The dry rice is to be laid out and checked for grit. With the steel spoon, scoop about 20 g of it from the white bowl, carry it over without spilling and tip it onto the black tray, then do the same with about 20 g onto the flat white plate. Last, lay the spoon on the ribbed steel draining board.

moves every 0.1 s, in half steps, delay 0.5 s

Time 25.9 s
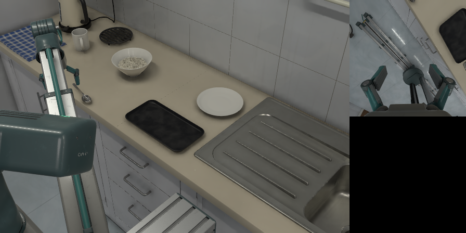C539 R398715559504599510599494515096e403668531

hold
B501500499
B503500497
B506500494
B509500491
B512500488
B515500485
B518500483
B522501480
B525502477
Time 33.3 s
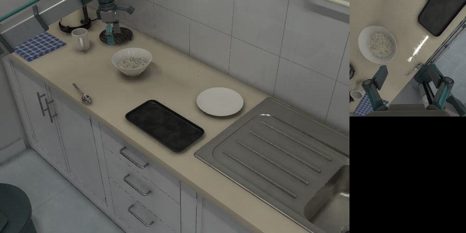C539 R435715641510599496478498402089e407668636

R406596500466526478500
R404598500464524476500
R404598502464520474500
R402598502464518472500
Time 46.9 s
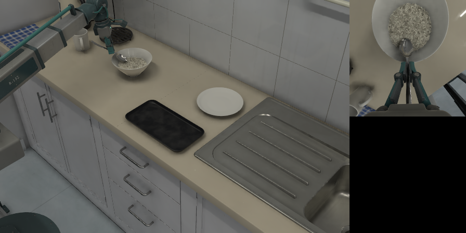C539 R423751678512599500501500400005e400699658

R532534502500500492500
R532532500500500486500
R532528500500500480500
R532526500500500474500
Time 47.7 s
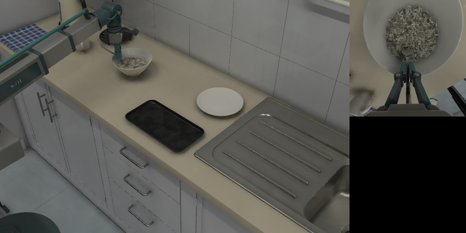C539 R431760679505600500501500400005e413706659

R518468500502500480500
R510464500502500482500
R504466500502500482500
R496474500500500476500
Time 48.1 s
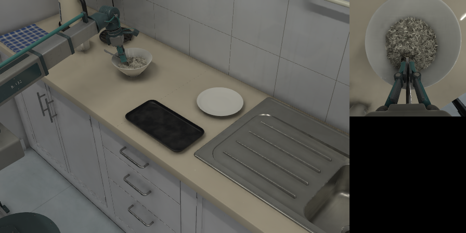C539 R436763679520598500501500400005e410709659

R490482502500500470500
R486488500500500464500
R486490500500500460500
R488490500500500458500
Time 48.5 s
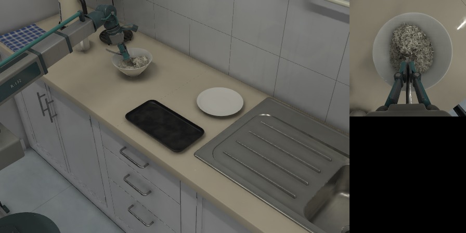C539 R439758679530595501501500400005e407707659

R488490500500500458500
R490492500502500458500
R492494494502502460500
R502496474500508466500
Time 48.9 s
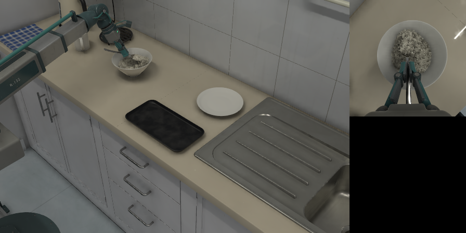C539 R438755679545589500501500400005e399707658

R514494448500518474500
R528496420500526484500
R536498400500532492500
R541498390498536498500
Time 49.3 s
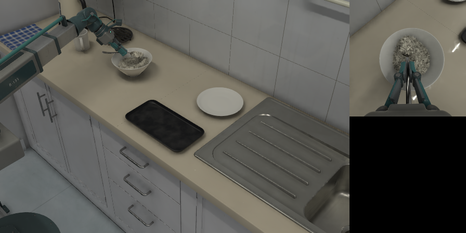C539 R436754679565576501501500400005e388712657

R543498386498538500500
R543500386500538500500
R545502386500538500500
R545506384500538500500
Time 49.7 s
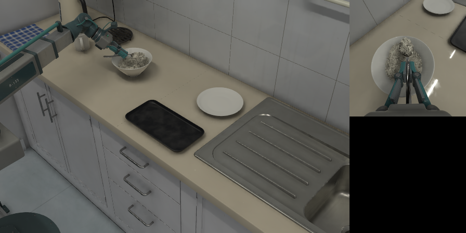C539 R438753671574567494492500400005e383717653

R547510384500538502500
R547516386500536502500
R549520386500536502500
R549522386500536502500
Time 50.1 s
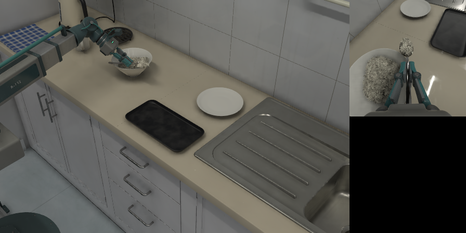C539 R445753652572567479472500404005e389717645

R549526386502538502500
R551528386502538502500
R551532386502536502500
R549530390502534502500
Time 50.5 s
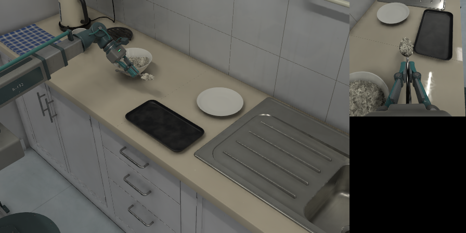C539 R453755634565567465453500412005e398718636

R546528398502532502500
R538522416502526502500
R528518436500520502500
R518510460500512502500
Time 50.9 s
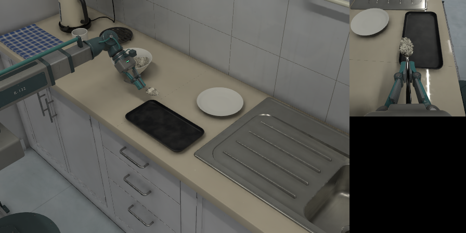C539 R461759616556569454436500423005e409721627

R510506478
hold
hold
hold
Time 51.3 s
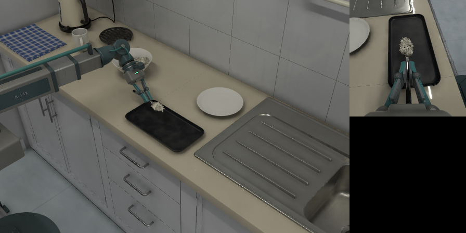C539 R468764600547570446424500435005e420724617

hold
R500500500506500504500
R502500498514500510500
R504498494524500518500
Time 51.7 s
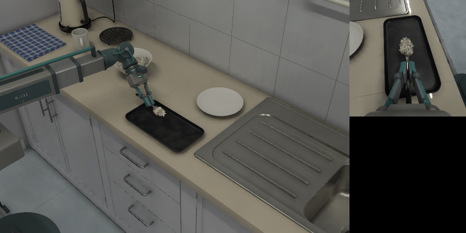C539 R470765596544570444422500438005e424725614

R506498492530500524500
R506498490536500528500
R508498490538500530500
R508498488538500532500
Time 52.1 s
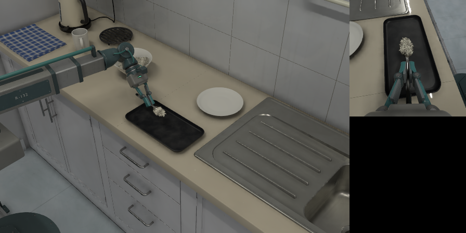C539 R470765596543571445422500438005e424725614

R510496488538500532500
R508492490538500532500
R506484494540500530500
R504478496540500530500
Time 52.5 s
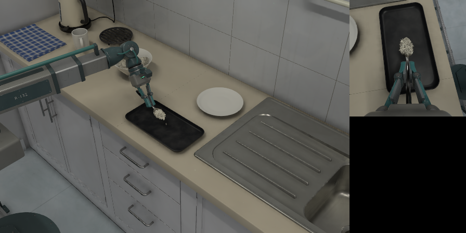C539 R470765595533584458421500438005e429719608

R504478496540500530500
R506478494540500532500
R508478492540500532500
R510480488538500532500
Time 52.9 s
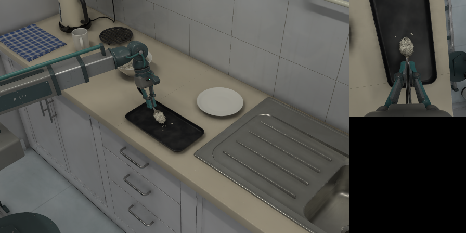C539 R472764593517596477421500438005e438713597

R510482486538500532500
R512484484538500532500
R512484484540500530500
R514486484540500530500
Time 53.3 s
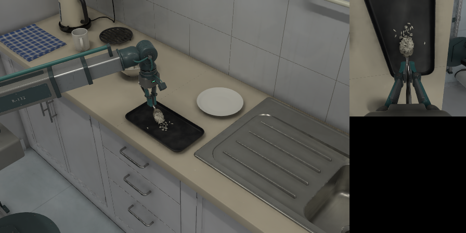C539 R472761593501600499421500438005e447707587

R512488484538500530500
R512490486532500526500
R510492488526500522500
R506496492
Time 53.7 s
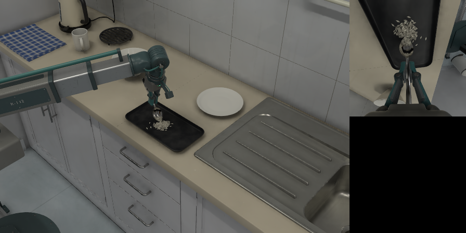C539 R474758590484597520421500438005e458706575

R502498496
R498496502496500498500
R494490508486500490500
R490484514476500480500
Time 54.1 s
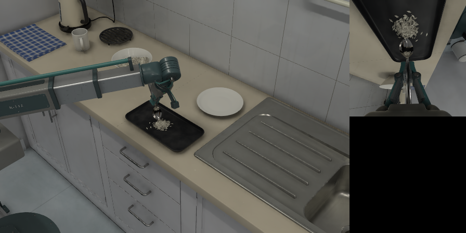C539 R476756588470587539421500438005e468709563

R486480520468500472500
R482476524462498468500
R476476532460496468500
R462476556464488470500
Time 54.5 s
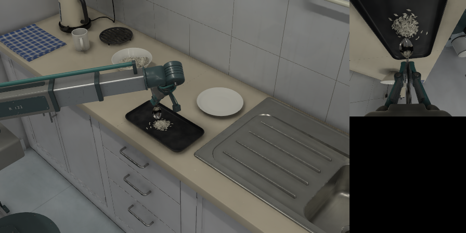C539 R476755587467584542421500438005e471710560

R448476584468480472500
R435476608472470474500
R429474622476466474500
R423476626480464476500
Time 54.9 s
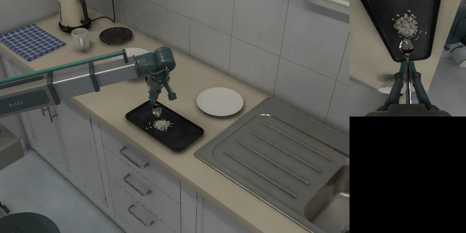C539 R474752590479594526422500438005e463703569

R423476626482464474500
R421480626482462474500
R421484626482462472500
R419490626484460472500
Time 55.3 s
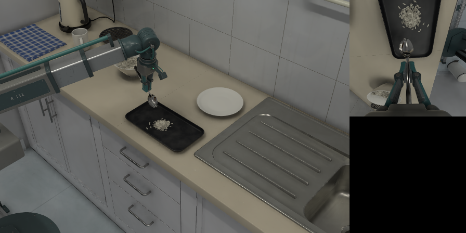C539 R466749604493599507429500429005e450697588

R419494626486460470500
R419500624488460470500
R419506624490460468500
R419510622490460468500
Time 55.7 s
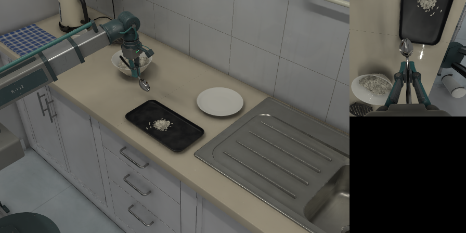C539 R454745624507600496445500417005e432694610

R421514620492460466500
R423516618494460466500
R427516614496460468500
R438516598498466472500
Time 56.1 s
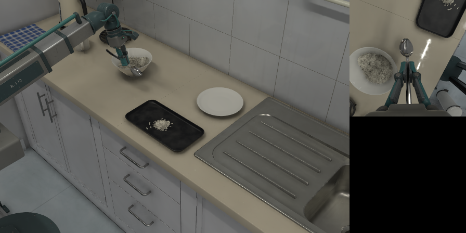C539 R441744644524597491464500407005e412694630

R452512576500474478500
R470508548502482486500
R482504526
hold
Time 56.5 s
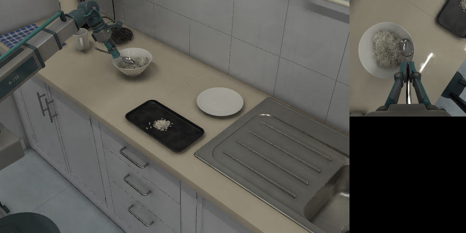C539 R429746663544590493485500401005e392699645

hold
hold
hold
R500502500500500506500
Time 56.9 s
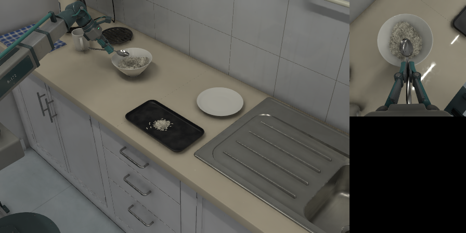C539 R421748675554584500500500400005e379704653

R502502498498500512500
R504504496498500524500
R504504494498500534500
R506508494500500542500
R508508494500500548500
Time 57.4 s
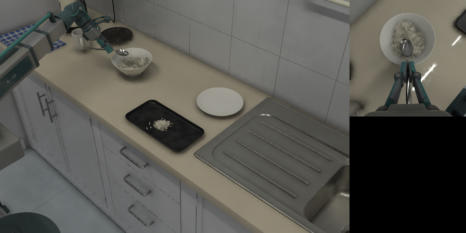C539 R421748676555584501501500400005e378705653

R510510492500500550500
R512510492498500552500
R512512492498500548500
R514512494500500542500
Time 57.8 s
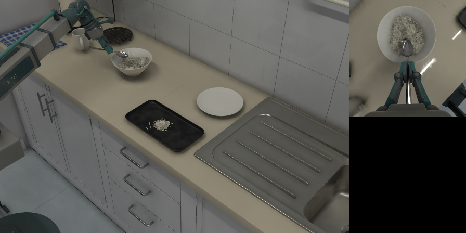C539 R421749675543590500501500400005e382703654

R518518496500500532500
R522524496500500520500
R528532498
R530536500500500502500
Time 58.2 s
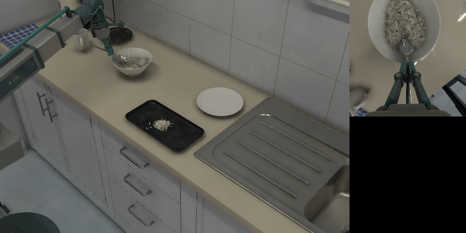C539 R423751674518598500501500400005e396699654

R532536500500500496500
R532536500500500490500
R532532500500500484500
R530528500500500478500
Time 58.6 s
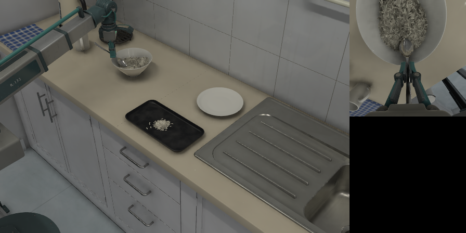C539 R425754673500600500501500400005e409700654

R532524500500500472500
R532518500500500468500
R530506500500500470500
R528490500500500472500
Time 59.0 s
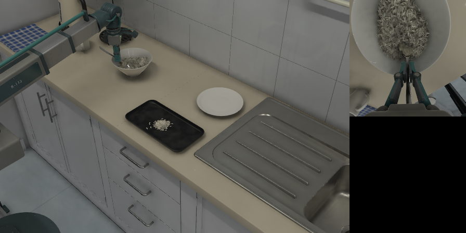C539 R430759673503600500501500400005e413705654

R522476500500500478500
R516466500500500480500
R508464502500500482500
R502468502502500480500
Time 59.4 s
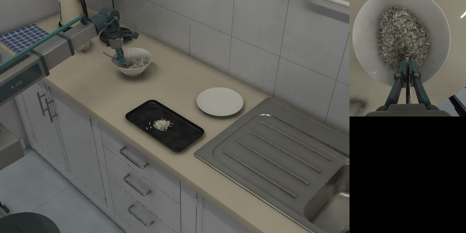C539 R435763673517598500501500400005e410709654

R494474500502500472500
R490482500502500466500
R486488498500500462500
R486490500500500460500
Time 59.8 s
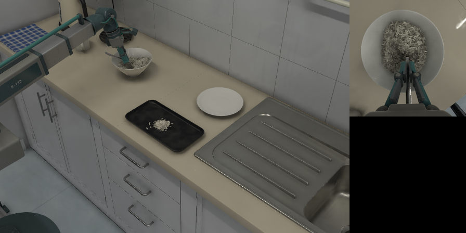C539 R439760673529596500501500400005e407708654

R488492500500500458500
R488492500500500458500
R490492496500502458500
R494492488500504460500
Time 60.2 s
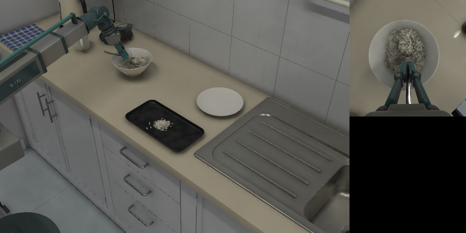C539 R438756673543590501501500400005e400707653

R506494462500516468500
R516494432500528480500
R528496406500538490500
R533498392500544496500
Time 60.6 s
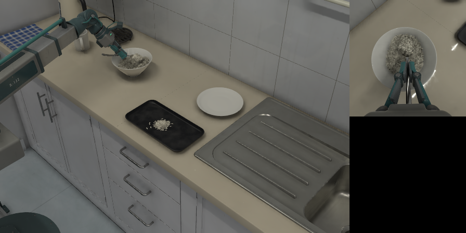C539 R436754673562578500501500400005e389711652

R535500388500546498500
R537504386500546500500
R537508386500546502500
R539514386500546502500
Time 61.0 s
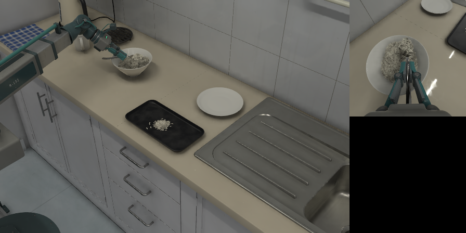C539 R437753667574567494492500400005e382717650

R539520386500546502500
R541526386500546502500
R543530386502546504500
R543534388502544504500
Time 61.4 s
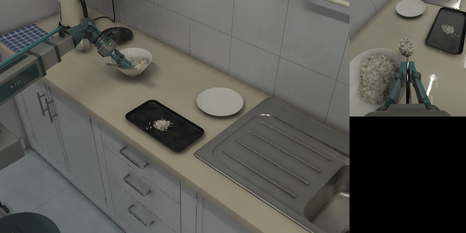C539 R443754649571566476468500405005e387717643

R543536392502542504500
R540536398502540504500
R534528416502532502500
R526520436502524502500
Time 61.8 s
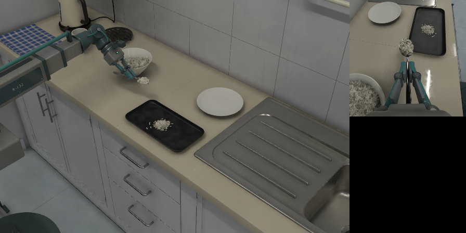C539 R449757631562567460445500416005e396719636

R516512462500516500500
R508508478
R504504492
hold
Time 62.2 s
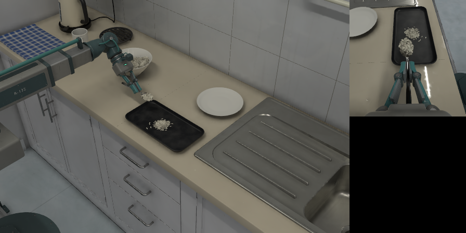C539 R456763614549570448427500431005e408723627

hold
hold
hold
R500500498506500506500
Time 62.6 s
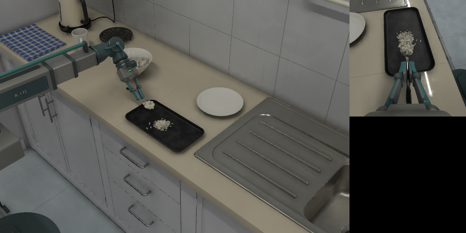C539 R459765607544570444422500438005e414725623

R502498498514500510500
R504498494524500518500
R506498492530500524500
R506498490534500528500
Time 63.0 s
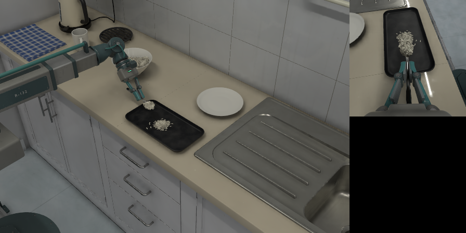C539 R459765607544570444421500438005e415725623

R508500490536500530500
R508500490538500530500
R510498490538500530500
R508492490540500530500
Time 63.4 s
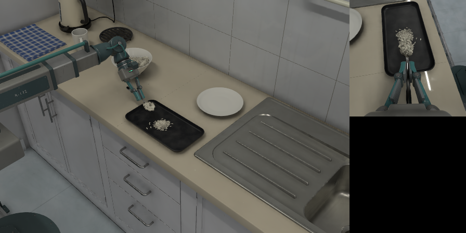C539 R459765606540577449421500438005e416723620

R506484492540500530500
R504478494540500530500
R504478496538500530500
R506478494538500530500
